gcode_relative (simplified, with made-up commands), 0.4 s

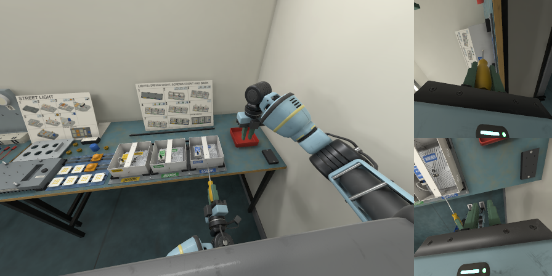R 558 -258 218, 0 1 -100, 0 -100 -1, 20. L 416 -77 45, 100 -1 0, 0 41 -91, 25. Base. Head -8 42. Camera 112 -12 638, 74 -10 -67, -14 -99 0

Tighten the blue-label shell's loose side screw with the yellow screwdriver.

T2 G91 G1 X10.5 Y-0.2 Z-0.4 A0.0 B0.0 C0.0 S0.4
